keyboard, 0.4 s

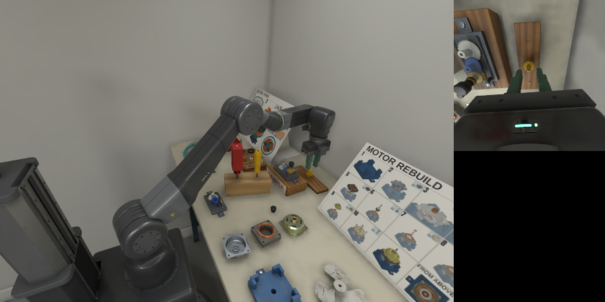R 359 568 793, 0 100 0, 92 0 39, 30. Base. Camera 649, -1 52 85, 100 2 0

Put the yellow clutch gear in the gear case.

> f3 s1
